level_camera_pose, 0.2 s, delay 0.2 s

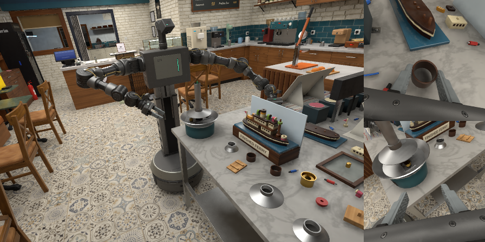R -173 498 1108, 82 57 -6, -7 0 -100, 66. L 655 649 1313, 1 58 -82, -100 -1 -2, 47. Base. Camera 680, -4 44 89, 100 9 0
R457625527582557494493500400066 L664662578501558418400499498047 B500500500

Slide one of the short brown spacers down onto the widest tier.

L653645573501558418400500499042
